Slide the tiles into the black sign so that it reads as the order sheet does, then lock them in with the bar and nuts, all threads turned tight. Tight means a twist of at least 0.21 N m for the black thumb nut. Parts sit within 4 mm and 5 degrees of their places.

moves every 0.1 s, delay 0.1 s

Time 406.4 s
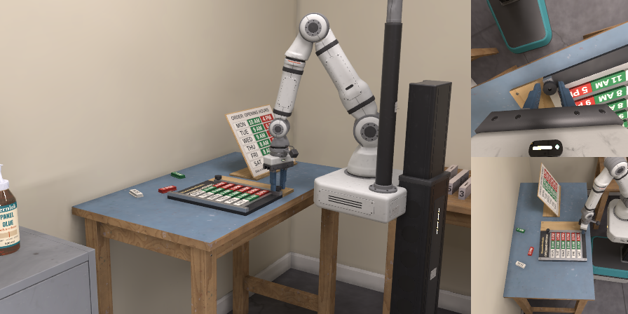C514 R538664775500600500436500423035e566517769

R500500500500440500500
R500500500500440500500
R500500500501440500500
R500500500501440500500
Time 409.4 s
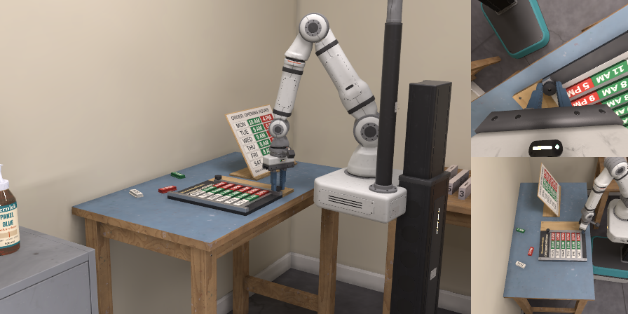C514 R539664775501600500411501455025e566517769

R500500501500531500500
R500500501500531501500
R500500501500531500500
R500500501500531500500
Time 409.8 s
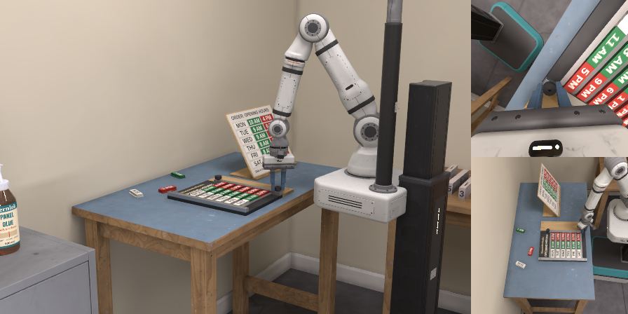C514 R538664774500600500400500496025e566517769

R501500501500531500500
R501500501500532500500
R501500500500532500500
R501500500500532500500
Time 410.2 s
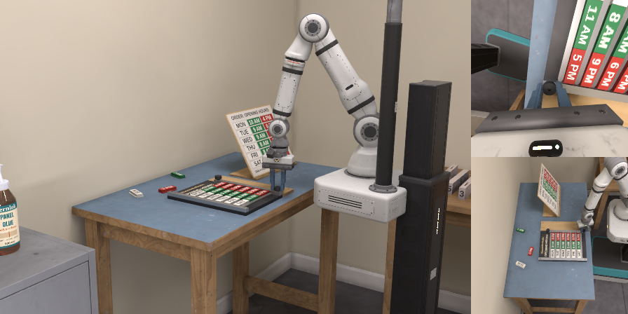C514 R538664775500600500407500536026e566517769

R500500500500525500500
R501500500500514500500
hold
hold
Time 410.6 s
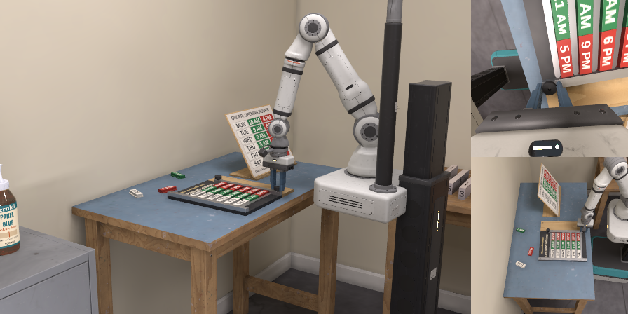C514 R538664775500600500424500565027e566517769

R500500500500507500500
R500500500500514500500
R500499500500519500500
R500499500500518500500
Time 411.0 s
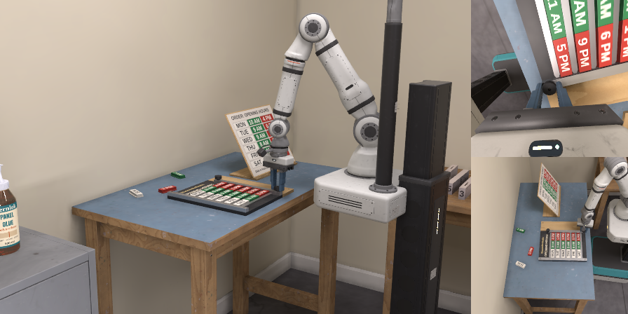C514 R538664775500600500430500572027e566517769

R500500500500512500500
hold
hold
hold
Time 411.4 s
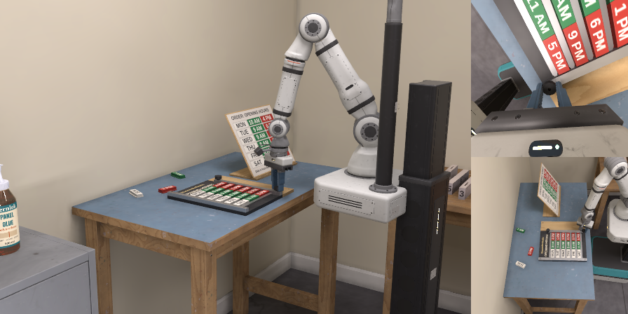C514 R538664775500600500444500583025e566517769

R500500500500499500529
hold
hold
hold
R500499500500500500500
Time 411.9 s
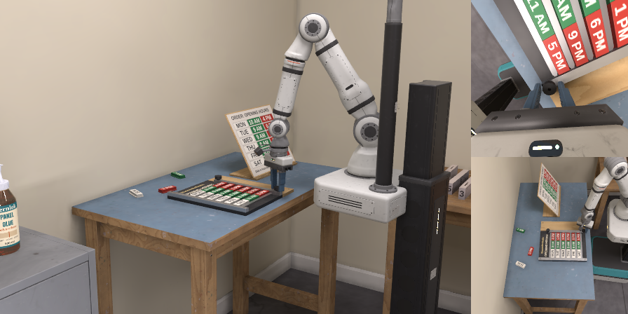C514 R538664775500600500444500583043e566517769

hold
hold
hold
R501495500
R501485499
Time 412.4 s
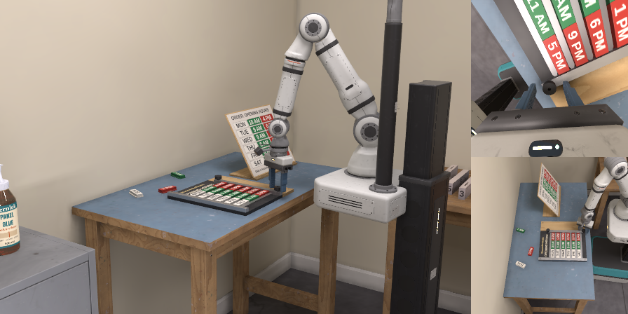C514 R538664775500600500444500583054e566517769

R500468499
R500451500
R500443500
R501444500
